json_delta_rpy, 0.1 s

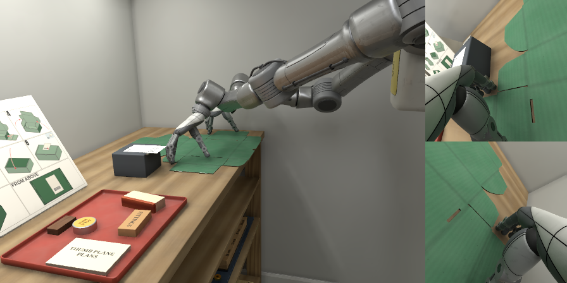R 787 -399 869, -2 -29 -96, 99 15 -6, 104, tips 9 -10 133, 25 113 135, 7 113 135, -11 113 131. L 728 -15 869, -25 18 -95, -73 -68 6, 104, tips 9 10 133, 24 -112 135, 7 -113 135, -11 -113 131. Base. Camera 126 950 1226, 45 -85 -26, -89 -46 -4

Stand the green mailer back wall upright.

{"left": {"position": {"x": -0.1, "y": 0.4, "z": -0.1}}}
